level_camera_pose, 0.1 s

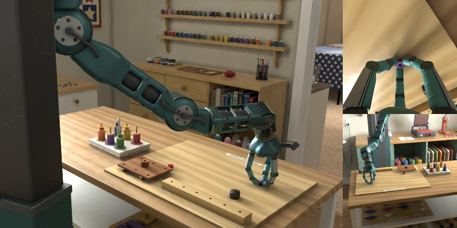R 300 539 1148, 0 100 0, -52 0 -85, 16, tips 0 -15 153, 14 8 153, -15 9 153. Base. Camera 1404, 1 27 96, 100 -2 0
R575635537500600500448500415016t500500500i500500500m500500500 B500500500

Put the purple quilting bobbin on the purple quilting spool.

R575632537500600500448500415001t500508495i488493493m511494494
